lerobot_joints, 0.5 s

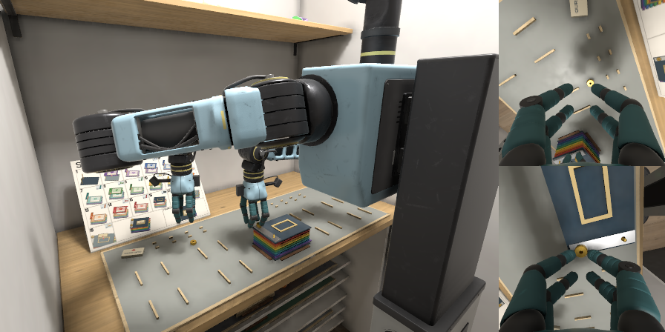R joints 56 2 -83 94 -124 97 100, 343 83 102, 0 -1 -100, -97 23 0, 16, tips 19 -16 131, 19 16 131, -19 14 130, -19 -14 130. L joints 75 58 -91 105 -101 79 18, 457 253 127, 0 0 -100, 87 -49 0, 24, tips 18 20 131, 19 -20 131, -19 -20 131, -19 20 131. Torso joints 746. Base. Camera -256 520 501, 78 -55 -29, -58 -81 -1
{"right_j1.pos": 56.2, "right_j2.pos": 2.5, "right_j3.pos": -83.0, "right_j4.pos": 93.6, "right_j5.pos": -123.9, "right_j6.pos": 96.6, "right_j7.pos": 100.1, "right_grip.pos": 14, "right_thumb_x.pos": 18.7, "right_thumb_y.pos": -16.2, "right_thumb_z.pos": 130.6, "right_index_x.pos": 18.6, "right_index_y.pos": 15.5, "right_index_z.pos": 130.8, "right_middle_x.pos": -18.6, "right_middle_y.pos": 14.0, "right_middle_z.pos": 130.1, "right_ring_x.pos": -18.6, "right_ring_y.pos": -13.8, "right_ring_z.pos": 129.9, "left_j1.pos": 75.0, "left_j2.pos": 58.1, "left_j3.pos": -90.6, "left_j4.pos": 104.8, "left_j5.pos": -101.3, "left_j6.pos": 79.0, "left_j7.pos": 18.2, "left_grip.pos": 22, "left_thumb_x.pos": 18.4, "left_thumb_y.pos": 20.4, "left_thumb_z.pos": 131.4, "left_index_x.pos": 18.6, "left_index_y.pos": -20.1, "left_index_z.pos": 131.3, "left_middle_x.pos": -18.6, "left_middle_y.pos": -20.2, "left_middle_z.pos": 131.4, "left_ring_x.pos": -18.6, "left_ring_y.pos": 20.4, "left_ring_z.pos": 130.9, "t1.pos": 746.4, "forward.pos": 0.0, "left.pos": 0.0, "turn_left.pos": 0.0}

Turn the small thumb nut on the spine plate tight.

{"right_j1.pos": 65.3, "right_j2.pos": 5.3, "right_j3.pos": -92.6, "right_j4.pos": 99.5, "right_j5.pos": -115.3, "right_j6.pos": 89.7, "right_j7.pos": 31.1, "right_grip.pos": 15, "right_thumb_x.pos": 18.7, "right_thumb_y.pos": -16.5, "right_thumb_z.pos": 131.1, "right_index_x.pos": 18.6, "right_index_y.pos": 16.4, "right_index_z.pos": 131.2, "right_middle_x.pos": -18.6, "right_middle_y.pos": 16.0, "right_middle_z.pos": 130.7, "right_ring_x.pos": -18.6, "right_ring_y.pos": -16.9, "right_ring_z.pos": 130.6, "left_j1.pos": 75.1, "left_j2.pos": 58.1, "left_j3.pos": -90.6, "left_j4.pos": 104.8, "left_j5.pos": -101.3, "left_j6.pos": 79.1, "left_j7.pos": 18.2, "left_grip.pos": 22, "left_thumb_x.pos": 18.4, "left_thumb_y.pos": 20.4, "left_thumb_z.pos": 131.4, "left_index_x.pos": 18.6, "left_index_y.pos": -20.0, "left_index_z.pos": 131.3, "left_middle_x.pos": -18.6, "left_middle_y.pos": -20.1, "left_middle_z.pos": 131.4, "left_ring_x.pos": -18.6, "left_ring_y.pos": 20.3, "left_ring_z.pos": 131.6, "t1.pos": 745.9, "forward.pos": 0.1, "left.pos": 0.0, "turn_left.pos": 0.0}
